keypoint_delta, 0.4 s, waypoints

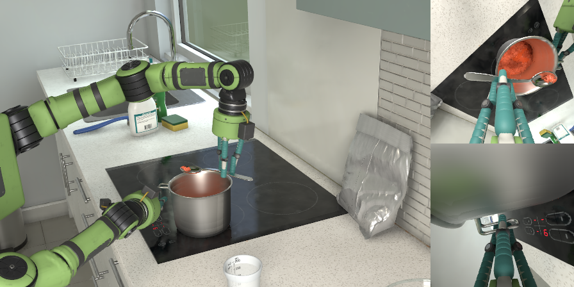R -179 647 1269, 25 28 93, 42 83 -36, 12. L -7 554 1220, -15 99 -2, -97 -15 -19, 17. Camera 710, -2 37 93, 100 6 0

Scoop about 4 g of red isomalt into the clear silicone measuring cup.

R500500500505509496495490504 L500500500517502504483497497
